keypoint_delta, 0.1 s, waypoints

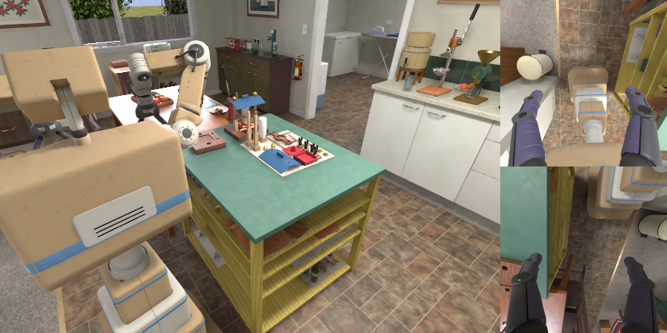R -411 494 1026, 0 100 0, -74 0 -67, 126, tips 0 -74 146, 0 74 147. L -730 504 892, 0 100 0, 74 0 67, 126, tips 0 75 146, 0 -74 147. Base. Camera 768, -1 53 85, 100 2 0

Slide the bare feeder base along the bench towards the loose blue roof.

R500500499500499500500500500 L500500500499500500499500500 B550492483
